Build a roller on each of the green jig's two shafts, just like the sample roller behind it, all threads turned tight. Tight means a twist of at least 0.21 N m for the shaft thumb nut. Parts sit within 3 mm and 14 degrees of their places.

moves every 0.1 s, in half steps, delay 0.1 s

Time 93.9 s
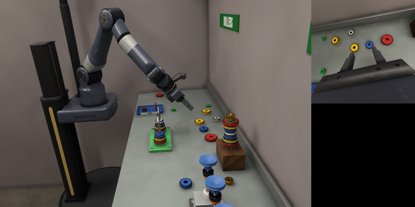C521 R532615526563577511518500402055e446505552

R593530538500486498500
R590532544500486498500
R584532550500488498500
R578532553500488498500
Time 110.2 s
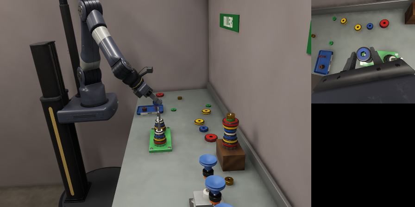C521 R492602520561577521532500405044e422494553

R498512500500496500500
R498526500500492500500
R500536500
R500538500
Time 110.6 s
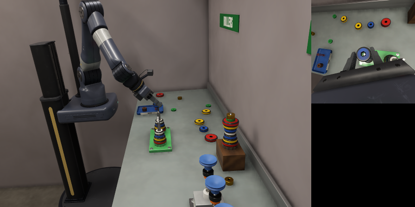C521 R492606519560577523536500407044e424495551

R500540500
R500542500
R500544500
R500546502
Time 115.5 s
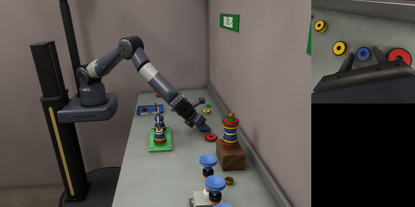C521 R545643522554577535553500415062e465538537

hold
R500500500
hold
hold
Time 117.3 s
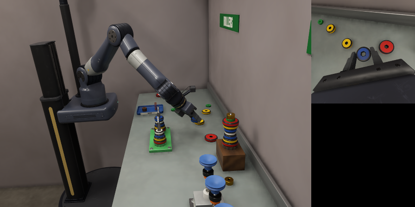C521 R533625515556577531548500412044e454521538

R431438464500508500500
R429440462500508500500
R425446461500510500500
R421454459500510502500
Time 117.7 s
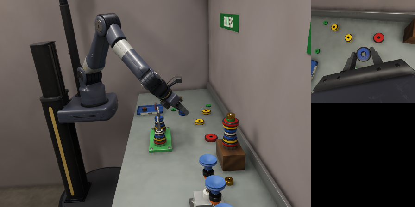C521 R520612508558576528543500410044e441510539

R420464457500508502500
R418472454500508500500
R427480461500508500500
R441484469500506500500
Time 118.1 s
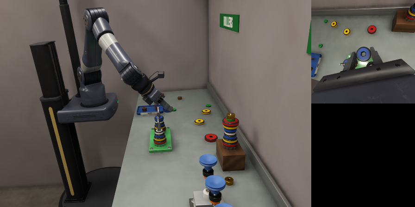C521 R501603497560577523536500407044e429504539

R460498478500504500500
R479508488
R492508495
hold
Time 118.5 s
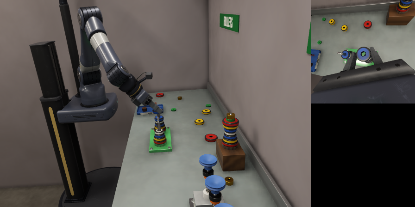C521 R491602492561576521533500405044e424503538

R500498502
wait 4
R500500502
hold
hold
hold
R500510500500506500500
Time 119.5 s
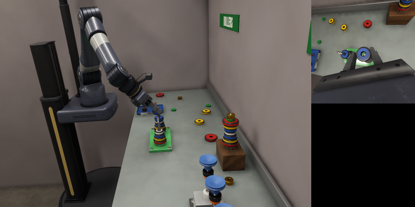C521 R491602492561576521533500406044e424503538

R500522500500510500500
R500532500
R498538500
R498542500
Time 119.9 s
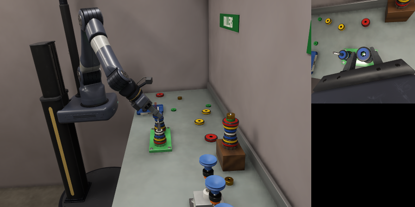C521 R491608492562577518529500404044e425504536

R500542500
R500546502
R500544502
R500538502
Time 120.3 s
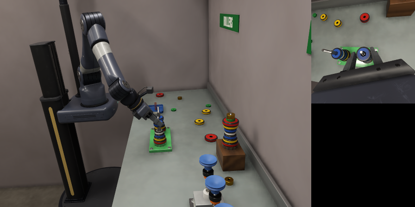C521 R491618492562577518529500404044e428508532

R500526502500500500512
R500512502
hold
hold
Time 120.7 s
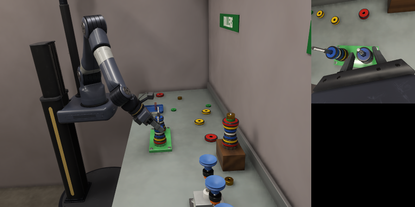C521 R491622492562577518529500404056e430512529

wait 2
R498474502
R502448504500498500500
R511428517500494500500
R523422534500490500500
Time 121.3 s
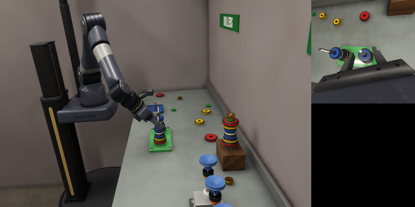C521 R492617492562577518529500404056e428509531

R541434556500488500500
R558460573500488500512
R567482582502488500500
R567498584502488500500
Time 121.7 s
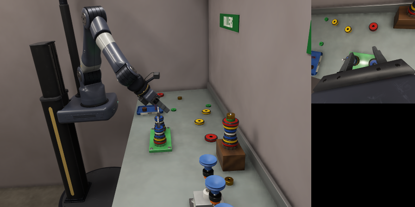C521 R500604503560577523537500407062e429502542

R569508586500488500500
R569512586500490498500
R565516582500490498500
R565518584500488500500
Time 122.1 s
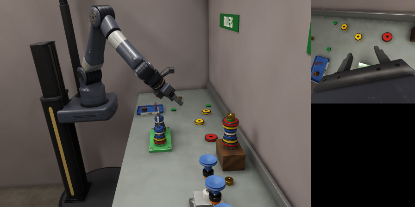C521 R514604520557577528544500410068e437502548

R567522584500488500500
R567528582500488498500
R563532580500488498500
R561534580500488500500
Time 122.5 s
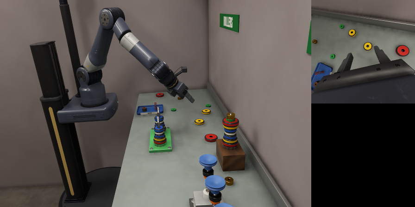C521 R530610540555577534553500415068e447506554

R561538578500490500500
R560542576500490498500
R560544576500488498500
R558542573502488500500
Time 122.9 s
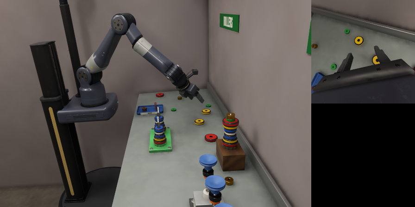C521 R545619557551577538560500420068e459513559

R550538565502490500500
R540532552500492498500
R527520535
R514510521500498500500
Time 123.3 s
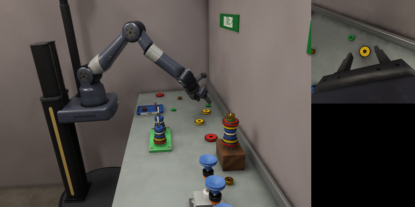C521 R556628571548577542566500425068e470523564

R507506513500498500500
R504502504
hold
hold
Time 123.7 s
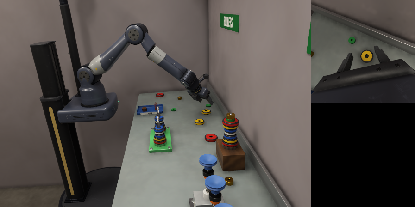C521 R559630574548577543567500426068e472525566

hold
hold
hold
R496498498
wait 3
R498518498500498500500
R500540496500496500500
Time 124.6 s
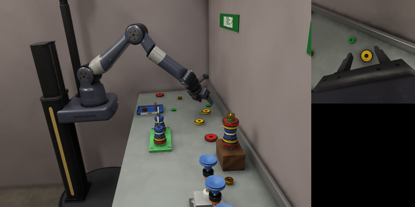C521 R558630574548577543567500426068e472525565

R500548496500496500500
R500542498
R498536498500498500500
R498528500
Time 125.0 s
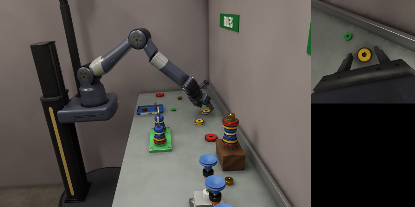C521 R559639573547577544569500427068e475532564

R498514500
hold
hold
R498496500500500498476
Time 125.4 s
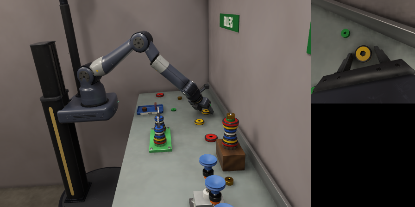C521 R559644573546577544569500428068e477535563

R500498500
R500500500500500500500
hold
hold
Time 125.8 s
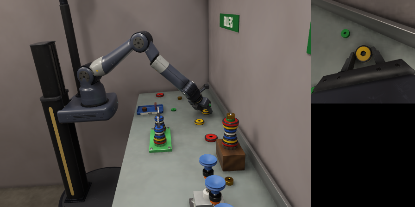C521 R559643573547576544569500428051e477535563

hold
R498500500500500500492
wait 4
R492476497
R485454491500502500500
R466440473500508500500
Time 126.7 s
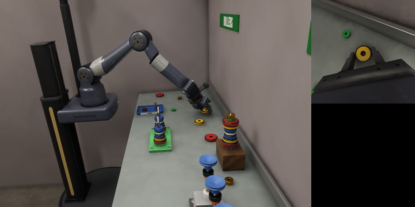C521 R558640573547576544569500428051e476534563

R446438457500512500500
R435434446500512500500
R431436444500512500500
R431438444500514500500
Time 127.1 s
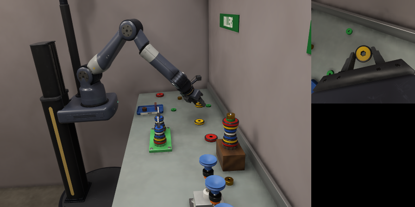C521 R548628565550576541563500423051e466520561

R429440443500514502500
R427442441500514502500
R427446441500514500500
R423450439500514500500
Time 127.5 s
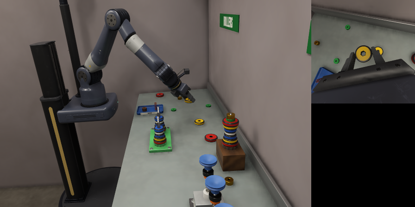C521 R531614551554577534554500416051e451507558

R421456437500514500500
R421464435500514500500
R418468432500514500500
R418476432500512502500
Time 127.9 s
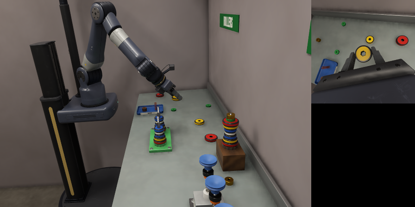C521 R516606539558576529545500411051e436498557

R418480432500512502500
R425486439500512500500
R436490448500512500500
R457500466500508502500
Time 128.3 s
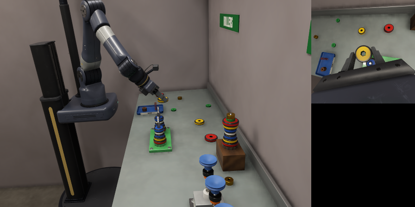C521 R496601523561576523535500406051e425494555

R476508480500504502500
R491508491
hold
hold
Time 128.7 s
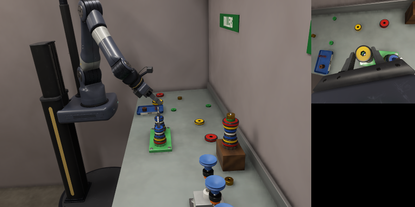C521 R492602519561577521533501405051e422494553

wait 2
R500500502
hold
R500500502
hold
R500500500
hold
R498506500498498500500
R496516500498494498500
